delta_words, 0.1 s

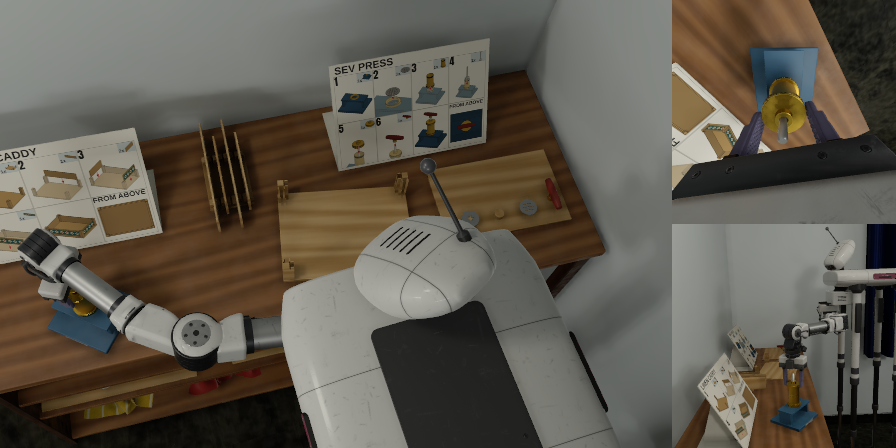R -520 1542 574, 0 100 0, -16 0 -99, 58. Base. Camera 1714, 4 90 44, 100 -4 0

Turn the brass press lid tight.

R right 1 up 1 near 1 cw 2 open 11 B500500500
